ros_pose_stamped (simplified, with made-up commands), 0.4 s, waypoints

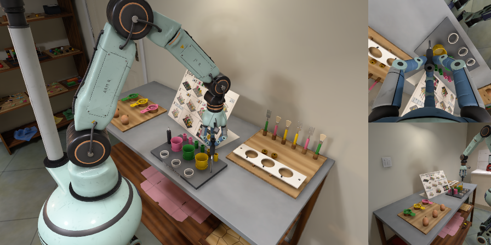R 396 -153 1006, -1 0 -100, -23 97 0, 15, tips 0 -15 146, 13 7 146, -14 8 146. Base. Camera -199 -613 1596, 58 60 -55, 71 -70 -2
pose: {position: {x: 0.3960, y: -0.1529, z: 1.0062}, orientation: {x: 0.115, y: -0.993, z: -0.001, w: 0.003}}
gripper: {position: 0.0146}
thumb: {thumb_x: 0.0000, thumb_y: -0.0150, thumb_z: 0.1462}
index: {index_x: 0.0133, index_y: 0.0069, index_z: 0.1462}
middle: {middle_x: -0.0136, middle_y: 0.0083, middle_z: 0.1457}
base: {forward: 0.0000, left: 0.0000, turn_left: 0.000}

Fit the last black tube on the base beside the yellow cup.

pose: {position: {x: 0.3950, y: -0.1533, z: 0.9622}, orientation: {x: 0.115, y: -0.993, z: 0.004, w: 0.004}}
gripper: {position: 0.0000}
thumb: {thumb_x: 0.0000, thumb_y: -0.0032, thumb_z: 0.1403}
index: {index_x: -0.0019, index_y: -0.0028, index_z: 0.1370}
middle: {middle_x: 0.0009, middle_y: -0.0004, middle_z: 0.1375}
base: {forward: 0.0000, left: -0.0002, turn_left: 0.000}
